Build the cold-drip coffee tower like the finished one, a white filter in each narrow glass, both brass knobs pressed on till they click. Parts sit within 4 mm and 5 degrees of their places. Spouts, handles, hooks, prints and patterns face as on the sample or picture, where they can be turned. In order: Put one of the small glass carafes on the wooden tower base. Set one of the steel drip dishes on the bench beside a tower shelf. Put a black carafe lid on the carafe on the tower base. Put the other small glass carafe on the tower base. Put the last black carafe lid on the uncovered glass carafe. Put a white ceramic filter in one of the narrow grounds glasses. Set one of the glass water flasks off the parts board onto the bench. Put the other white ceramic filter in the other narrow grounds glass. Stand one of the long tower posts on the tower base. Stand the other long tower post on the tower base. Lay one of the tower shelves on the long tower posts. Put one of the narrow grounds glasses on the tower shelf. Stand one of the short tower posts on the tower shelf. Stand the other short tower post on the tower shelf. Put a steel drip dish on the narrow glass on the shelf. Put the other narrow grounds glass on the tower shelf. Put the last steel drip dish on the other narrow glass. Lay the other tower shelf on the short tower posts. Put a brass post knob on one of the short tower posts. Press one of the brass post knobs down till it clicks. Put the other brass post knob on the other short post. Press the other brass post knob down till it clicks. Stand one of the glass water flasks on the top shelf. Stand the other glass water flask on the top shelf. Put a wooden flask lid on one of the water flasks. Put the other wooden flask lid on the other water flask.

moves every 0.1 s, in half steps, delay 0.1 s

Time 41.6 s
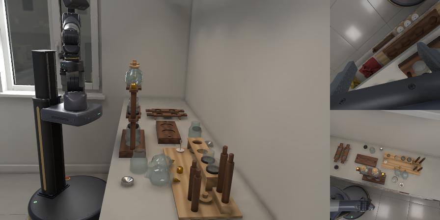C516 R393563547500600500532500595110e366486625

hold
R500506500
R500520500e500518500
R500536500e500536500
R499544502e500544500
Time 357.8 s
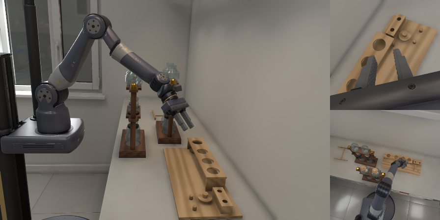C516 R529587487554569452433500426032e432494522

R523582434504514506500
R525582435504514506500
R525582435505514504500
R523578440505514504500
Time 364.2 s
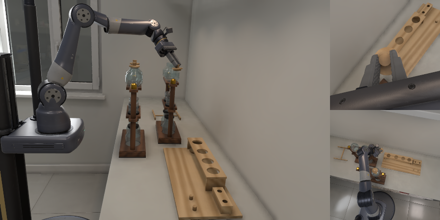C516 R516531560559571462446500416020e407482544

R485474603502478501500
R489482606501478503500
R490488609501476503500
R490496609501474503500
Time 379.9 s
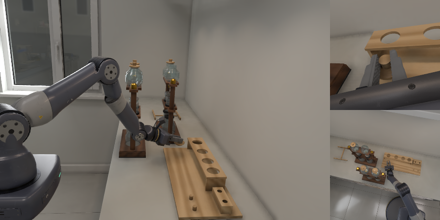C516 R526615542587527541542500409020e443529483

R518388491501494498500
R518390489501496498500
R516386491501498498500
R510386491501502498500
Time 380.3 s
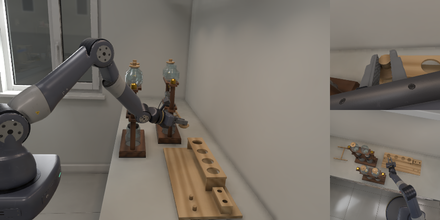C516 R530591540586526544546500411020e440513474

R505388491501506498500
R496388492501510498500
R490388492500514500500
R480386495500520500500
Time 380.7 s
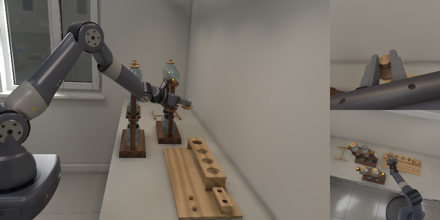C516 R531567538588525541542500409020e433501467

R473390497500524500500
R468396500499524502500
R468396506499520502500
R469394510499514502500
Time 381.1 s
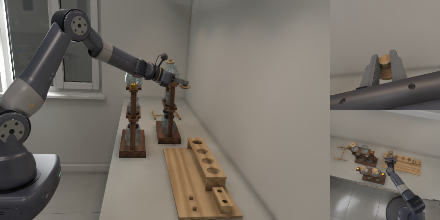C516 R526544538593526526527500404020e423493464

R471394515499512502500
R475402517500508500500
R479414518500504500500
R483432513500502500500
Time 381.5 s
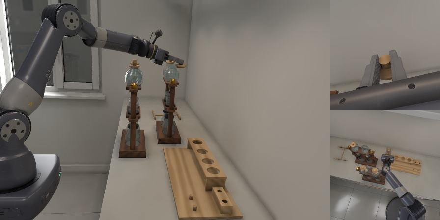C516 R520522542595528517518500402020e417490463

R489456507
R495478502
hold
hold
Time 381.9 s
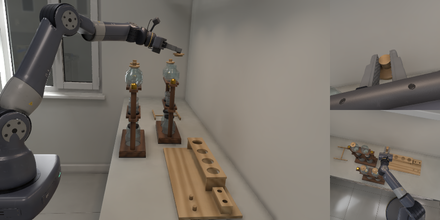C516 R517511544595528516517500401020e415490464

hold
hold
B500501500
B500506500
B500517499
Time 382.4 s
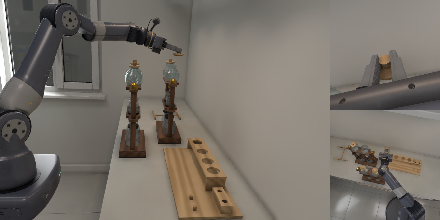C516 R517511544595528517517500401020e415490464

B499529499
B499540499
B499549499
B499557498
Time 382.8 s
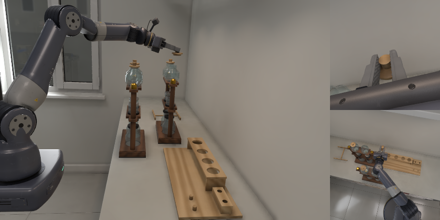C516 R516511555595528516517500401020e414490475

B498561498
B498564498
B498566498
B499563498
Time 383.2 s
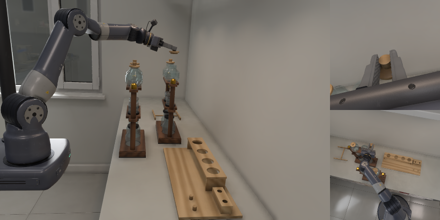C516 R512511584595528516516500401020e411490501

B499560498
B499552498
B499543498
B499535499
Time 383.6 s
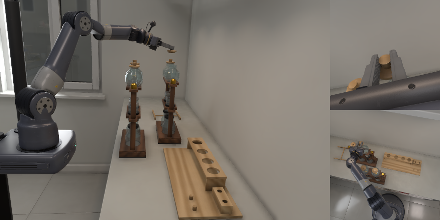C516 R510511607595528515516500401020e408490526

B499524499
B500511499
hold
hold
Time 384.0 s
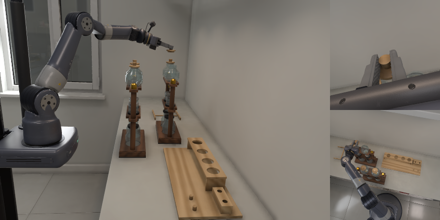C516 R510511615595528515515500401020e407490537

hold
hold
hold
hold
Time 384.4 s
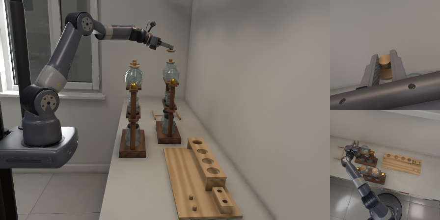C516 R510511615595528515515500401020e407490537

R494504498500504500500
R490512499500510500500
R482522502500516500500
R476528502501522498500
